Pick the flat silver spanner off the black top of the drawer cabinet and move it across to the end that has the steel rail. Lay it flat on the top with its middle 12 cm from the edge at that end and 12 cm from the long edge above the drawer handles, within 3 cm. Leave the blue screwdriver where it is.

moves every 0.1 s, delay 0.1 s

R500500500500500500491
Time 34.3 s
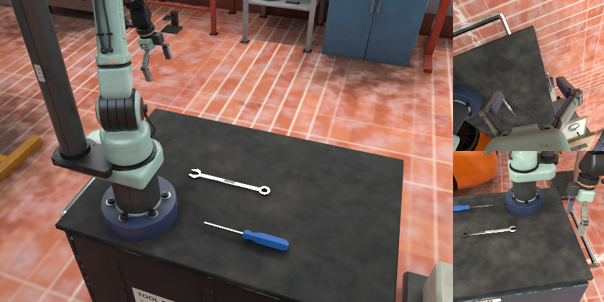C539 R453634502518598507538486591092e445542446

R506502494501500503500
R514505484502499509481
R525509472503498515500
R532512462504497520488
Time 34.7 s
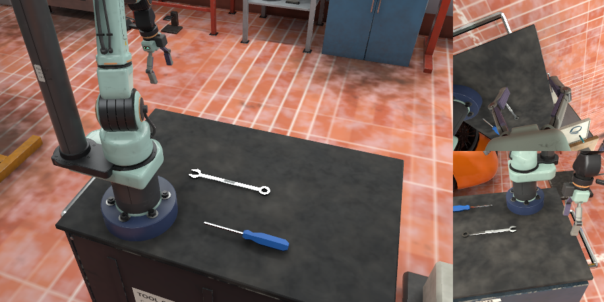C539 R456635499513599508538487591073e447541445

R538515455504497522500
R540516451504497524489
R542517449505498523500
R542518448505498523489
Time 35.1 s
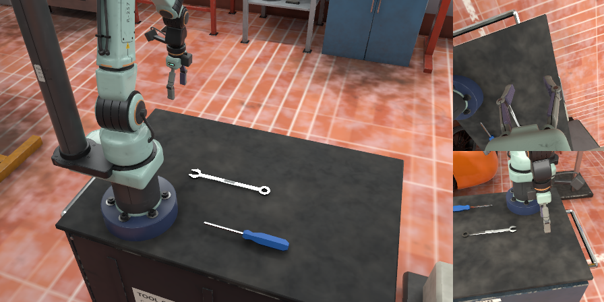C539 R467640486489599512538493592055e454539439

R543519448505498521500
R543520448505498520489
R543521448504498519500
R543523448504498517500
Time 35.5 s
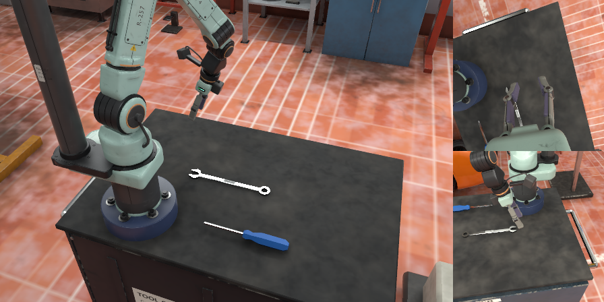C539 R481646469467593517537496593036e466542441

R542525448504498516500
R542528448503498514500
R538532451503498512500
R533535456502499510500
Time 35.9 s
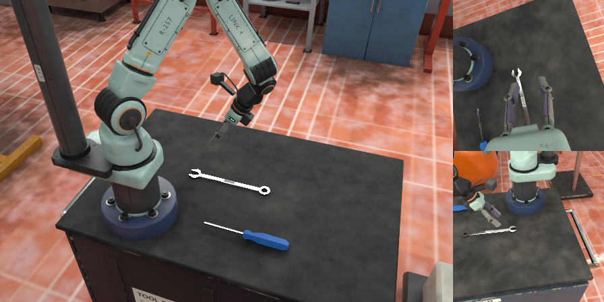C539 R494654453451585520535499594036e486552443

R524536466502499508500
R515535477501499506500
R507528487501499504500
hold
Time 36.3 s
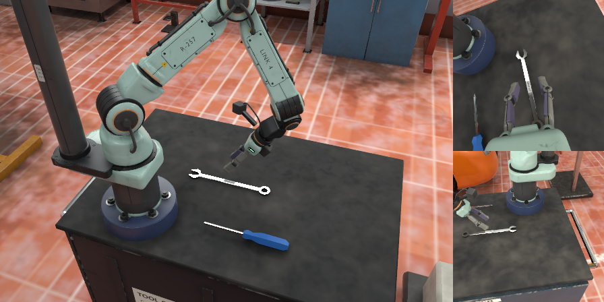C539 R502665442443580521534500594036e502566440

R501508497
hold
hold
hold
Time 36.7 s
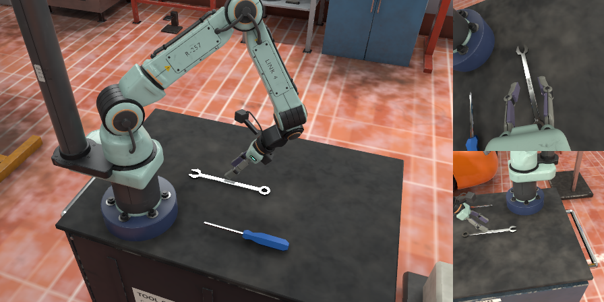C539 R502668441442579521534500594036e506570440

R500502500
R499510500
R498520500
R497523500
R497521500500500500497
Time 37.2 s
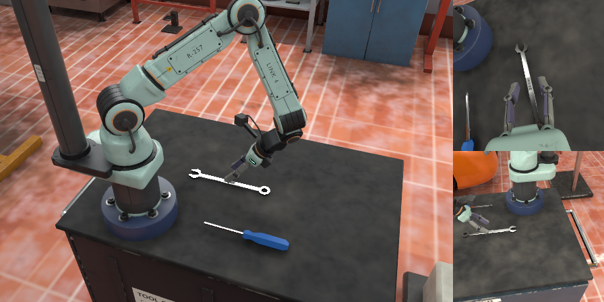C539 R502671441442579521534500594036e507572440

R498515500500500500497
R499510500500500500497
hold
hold
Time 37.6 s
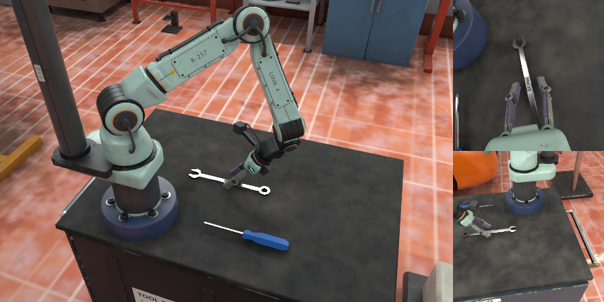C539 R501676441442579521534500594033e509577441

hold
R500500500500500500467
hold
hold
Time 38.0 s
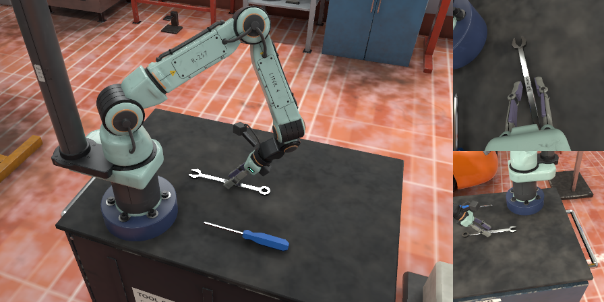C539 R501676441442579521534500594017e509577441

hold
R500499500
R500492501
R499482502
R494471506
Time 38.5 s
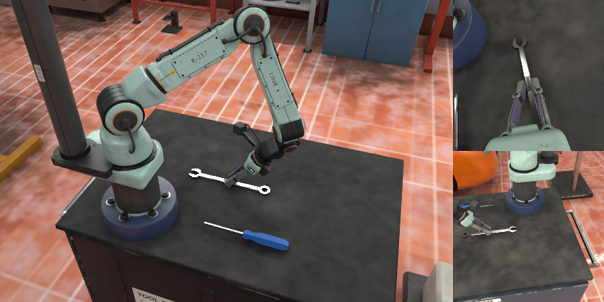C539 R501676441442579521534500594012e509577441

R490465510
R491471509
hold
hold
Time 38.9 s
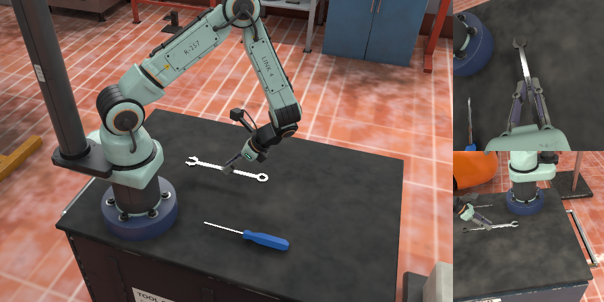C539 R499667444442579521534500594012e504568441

hold
hold
hold
R489497512500502500500
R478495524500505500500
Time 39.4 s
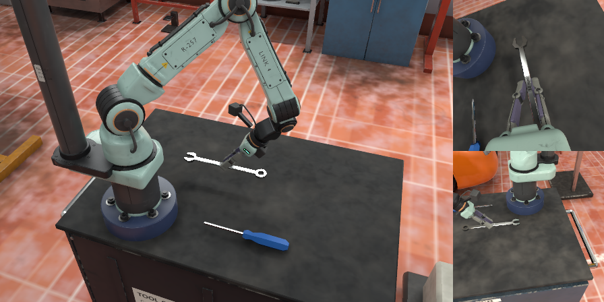C539 R499665444442579521534500594012e503567441

R465494539500508500500
R457495548500510500500
R452496553500511500500
R449498555500511500500
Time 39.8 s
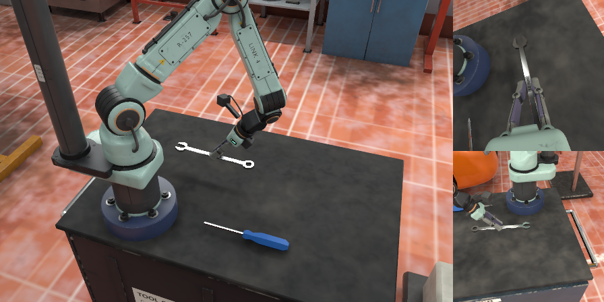C539 R490664454444579525540500592012e498563445

R449501555500511500500
R449504555500512500500
R451510554500512500500
R454516550500511500500
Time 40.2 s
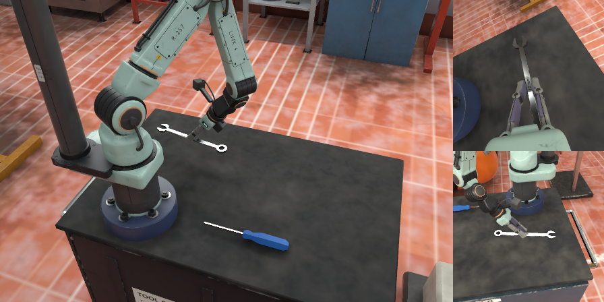C539 R475664471447579531551500586012e490561452

R464524540501508501500
R474529528501506501500
R486529516
R493524507
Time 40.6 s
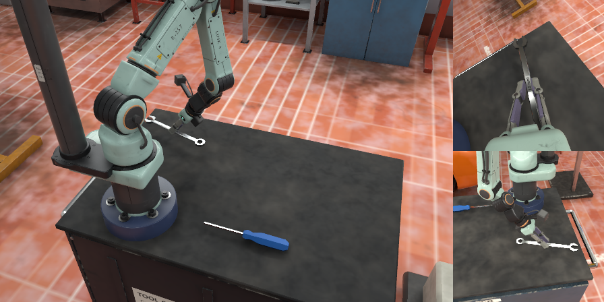C539 R462670485450579536559500580012e486566462

R498515503
hold
hold
hold
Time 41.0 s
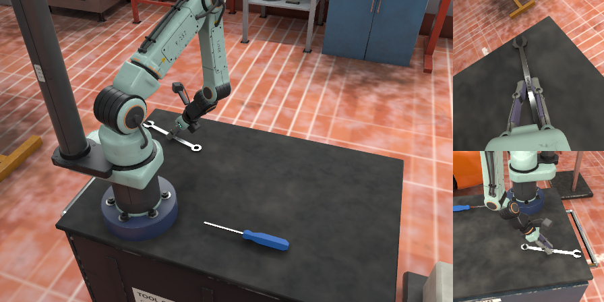C539 R460676487451579537561500579012e488572466

hold
R500500500500500500513
hold
hold
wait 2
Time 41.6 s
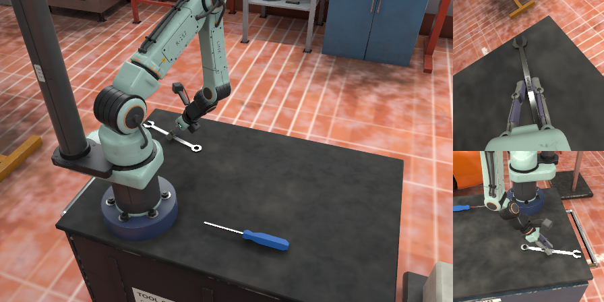C539 R460676487451579537561500579020e488572466

hold
R501493499500500500527
R504480497
R509464493500500499540
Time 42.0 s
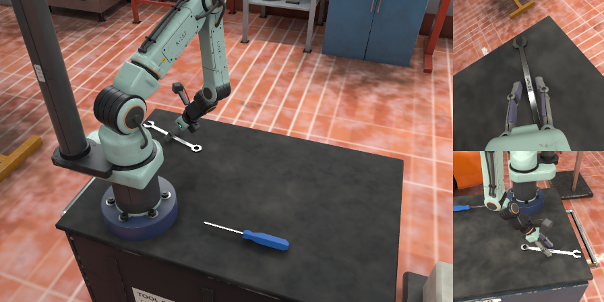C539 R460676487451579537561500579033e488572466

R514451489500500499532
R517445487500500500527
R517445487
R513455489
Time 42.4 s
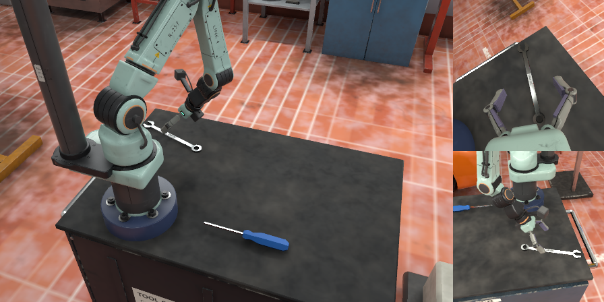C539 R464663484452579538561500579090e484559457

R508472493
hold
R501495499
hold
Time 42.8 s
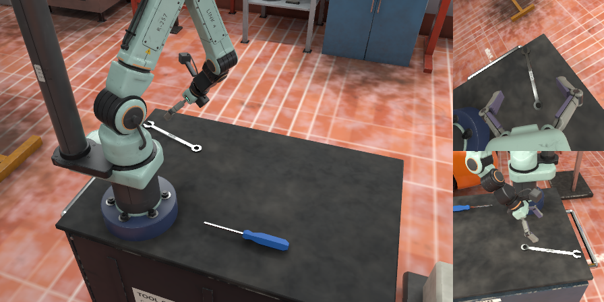C539 R467652482451579538561500579092e479551449

hold
hold
hold
hold
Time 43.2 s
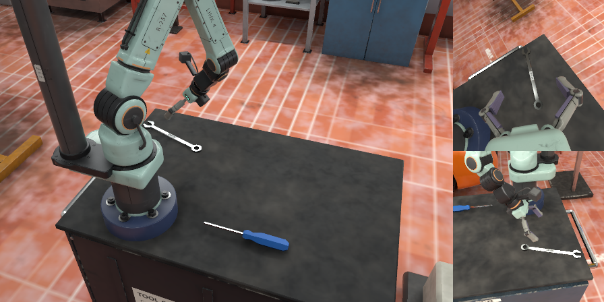C539 R467651482451579538561500579092e479550448

hold
hold
hold
hold
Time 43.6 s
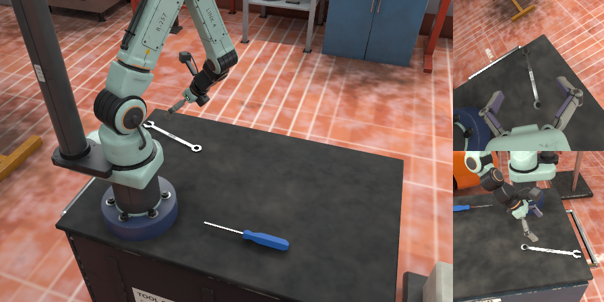C539 R467651482451579538561500579092e479550448

hold
hold
hold
hold
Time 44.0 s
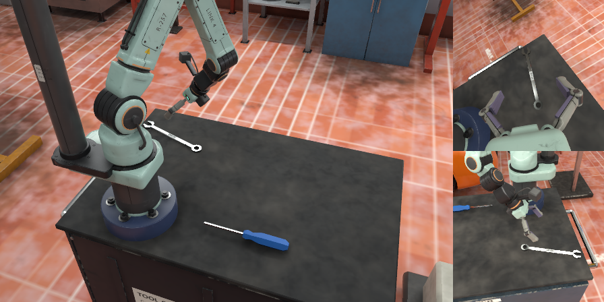C539 R467651482451579538561500579092e479550448

done
